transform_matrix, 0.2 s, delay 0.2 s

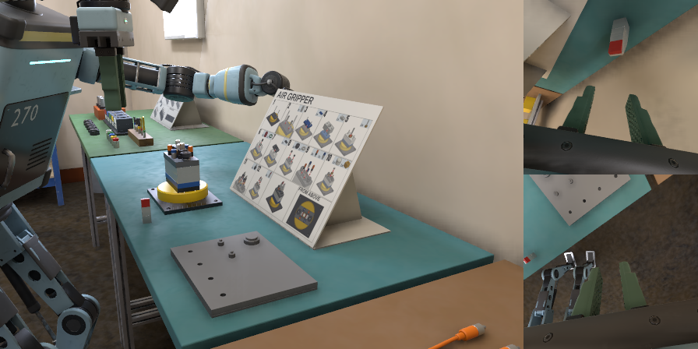R 442 -365 306, 0 1 -100, 16 -99 -1, 23. L 758 254 121, 58 -41 -70, 57 82 0, 40. Base. Camera 696 -991 381, -7 96 -28, 100 7 -1
right matrix: 0.987 0.159 0.004 0.442 0.159 -0.987 0.009 -0.365 0.005 -0.008 -1.000 0.306; gripper: 0.023
left matrix: -0.577 0.572 0.583 0.758 0.404 0.820 -0.405 0.254 -0.710 0.002 -0.704 0.121; gripper: 0.040
base: 0.000 0.000 0.000

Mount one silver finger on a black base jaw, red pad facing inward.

right matrix: 0.987 0.159 0.004 0.442 0.159 -0.987 0.008 -0.365 0.006 -0.007 -1.000 0.306
left matrix: -0.577 0.572 0.584 0.758 0.404 0.820 -0.404 0.254 -0.710 0.003 -0.704 0.089
